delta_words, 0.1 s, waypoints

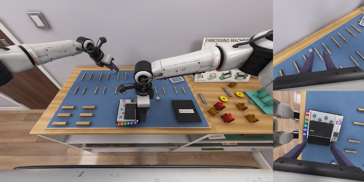R 33 452 243, 4 100 0, 0 0 100, 109. L -160 408 549, 30 85 44, 89 -7 -46, 40. Base. Head 0 50. Camera 1353, 0 77 64, 100 0 0

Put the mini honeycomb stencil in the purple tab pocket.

R right 10 up 10 away 10 tipnear 1 open 5 L left 10 away 30 ccw 6 tipleft 2 open 1 B500500500 E501500
